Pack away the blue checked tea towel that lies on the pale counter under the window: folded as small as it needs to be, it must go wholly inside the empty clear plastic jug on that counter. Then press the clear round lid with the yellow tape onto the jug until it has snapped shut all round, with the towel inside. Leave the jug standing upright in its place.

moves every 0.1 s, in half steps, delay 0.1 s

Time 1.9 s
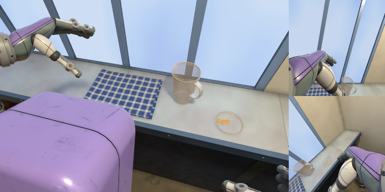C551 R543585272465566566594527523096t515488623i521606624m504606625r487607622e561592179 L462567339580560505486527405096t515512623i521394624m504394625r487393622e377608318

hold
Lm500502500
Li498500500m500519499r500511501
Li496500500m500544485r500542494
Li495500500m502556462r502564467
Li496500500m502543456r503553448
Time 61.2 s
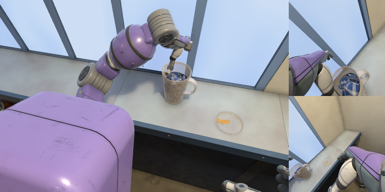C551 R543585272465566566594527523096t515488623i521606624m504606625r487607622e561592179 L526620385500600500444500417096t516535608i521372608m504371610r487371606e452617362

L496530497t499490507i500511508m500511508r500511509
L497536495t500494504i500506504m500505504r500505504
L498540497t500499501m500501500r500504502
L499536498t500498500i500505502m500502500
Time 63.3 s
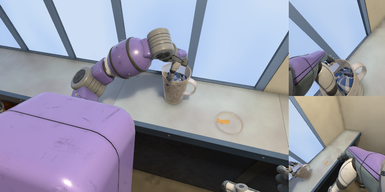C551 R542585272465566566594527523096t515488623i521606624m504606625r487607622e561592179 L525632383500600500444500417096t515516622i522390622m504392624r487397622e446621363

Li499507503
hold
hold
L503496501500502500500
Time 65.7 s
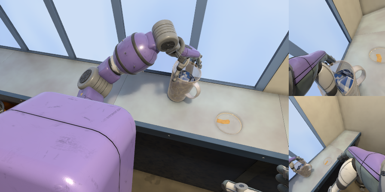C551 R543585272465566566594527523096t515488623i521606624m504606625r487607622e561592179 L534630382499600500417500445096t515513622i521390622m504392623r487397622e451621363

L499492498
L500496500
L500498500
hold
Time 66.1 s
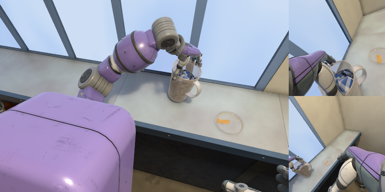C551 R542585272465566566594527523096t515488623i521606624m504606625r487607622e561592179 L534628383500600500417500445096t515514622i521390623m504392624r487397622e452621363

hold
L497500499498500488500
L497502499494500476500
L496504500494500476500
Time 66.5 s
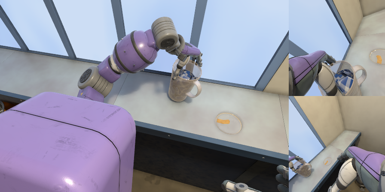C551 R543585272465566566594527523096t515488623i521606624m504606625r487607622e561592179 L535628382503600500417502445096t515514622i521391623m504392624r487397622e450621363

L497506499496500484500
L499508498498500492500
L500510500
L500510500
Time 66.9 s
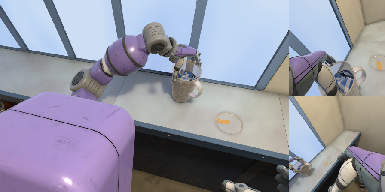C551 R542585272465566566594527523096t515488623i521606624m504606625r487607622e561592179 L534630382515599497418510444096t515514622i521391623m504392624r487397622e443624363

L498508501i500506502
L500506500
hold
hold
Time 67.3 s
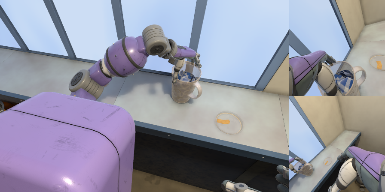C551 R542585272465566566594527523096t515488623i521606624m504606625r487607622e561592179 L534631382515599496418511444096t515514622i521391623m504392624r487397622e442624363

hold
Lt500494502i500504502
Lt500498501i500501501m500501500
Lt500501500i500499500m500499500r500499500
Li500498499m500498499r500498500
Lt501500500i500498499m500497499r500497500
Lt501500500i500497499m500497498r500497500
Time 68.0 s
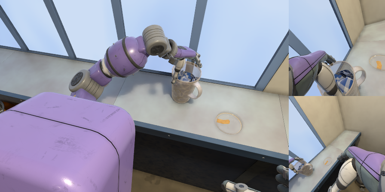C551 R542585272465566566594527523096t515488623i521606624m504606625r487607622e561592179 L534631382515599496418510444096t515517621i521389622m504391624r487395622e443624363

L500502500t501504498i500495497m500494496r500494498
Lt500512493i500489493m500490493r500492495
Lt501511493i500496496m500489493
Lt499505496i500496496m500494496r500492495
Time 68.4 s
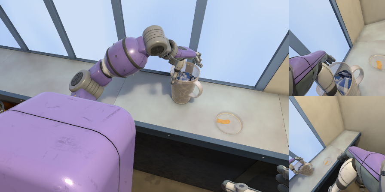C551 R543585272465566566594527523096t515488623i521606624m504606625r487607622e561592179 L534632382515599496418510444096t515524618i521384620m504383618r487388619e442624363

Lt500499499m500499500
Lt499497501m500503502r500496498
hold
hold
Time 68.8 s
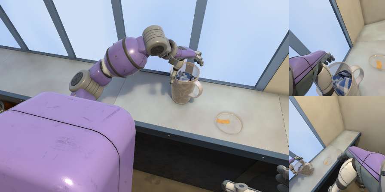C551 R543585272465566566594527523096t515488623i521606624m504606625r487607622e561592179 L534631382515599496418511444096t515524616i521382617m504381618r487382615e442624363

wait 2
L500498500
L500492500
L500486500
L500482500e504488500
L500476500501498502500
